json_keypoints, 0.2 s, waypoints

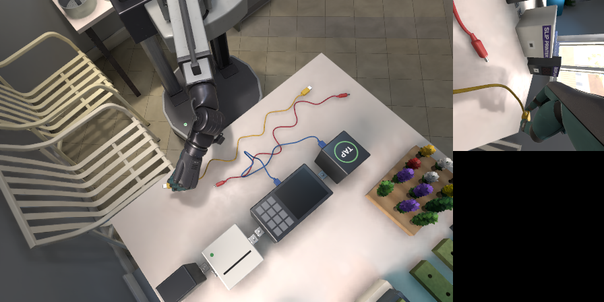R 612 -335 78, -27 -71 -65, 94 -35 0, 0, tips 14 37 122, 15 65 123, 7 33 70, -8 29 64, -17 31 56. Base. Camera 900 -217 906, -34 8 -94, 49 87 -10
{"arm": {"points": [643.9, -249.2, 156.0, 602.2, -331.1, 78.2, 620.9, -338.2, 78.2], "thumb": [13.7, 37.1, 121.8], "index": [15.4, 64.5, 122.5], "middle": [7.4, 32.8, 70.0], "ring": [-7.6, 29.0, 63.8], "little": [-17.1, 31.2, 56.4]}, "base": [0.0, 0.0, 0.000]}

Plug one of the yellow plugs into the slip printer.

{"arm": {"points": [642.3, -245.7, 157.8, 600.8, -328.0, 80.3, 619.5, -335.1, 80.4], "thumb": [15.5, 46.7, 118.5], "index": [16.7, 55.0, 120.5], "middle": [7.3, 32.5, 70.0], "ring": [-7.8, 29.1, 62.9], "little": [-16.1, 31.0, 57.3]}, "base": [0.1, 0.0, 0.001]}
